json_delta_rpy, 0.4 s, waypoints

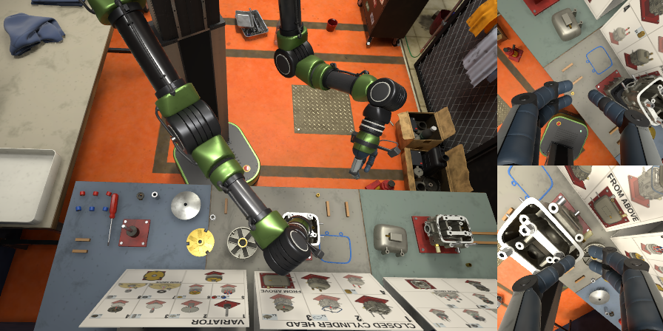R 693 -60 254, 0 0 -100, 42 -91 0, 18, tips 0 -16 144, 12 19 147, -12 19 147. L 626 229 313, 37 1 -93, 32 -94 12, 21, tips 0 20 146, 12 -18 146, -12 -18 146. Base. Camera 740 -253 1080, -34 23 -91, 48 88 4

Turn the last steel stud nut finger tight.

{"right": {"position": {"x": -11.2, "y": 8.1, "z": -0.9}, "rotation": {"roll": -0.1, "pitch": 0.1, "yaw": 0.1}, "grip": 0.19, "thumb": {"thumb_x": 0.0, "thumb_y": -6.5, "thumb_z": 2.2}, "index": {"index_x": 0.0, "index_y": 0.5, "index_z": 0.4}, "middle": {"middle_x": 0.0, "middle_y": 0.3, "middle_z": 0.1}}, "left": {"position": {"x": 0.5, "y": 0.1, "z": -0.1}, "thumb": {"thumb_x": 0.0, "thumb_y": -0.6, "thumb_z": -0.7}, "middle": {"middle_x": 0.0, "middle_y": 0.0, "middle_z": 0.6}}, "base": {"forward": 0.1, "left": 0.2, "turn_left": 0.0}}
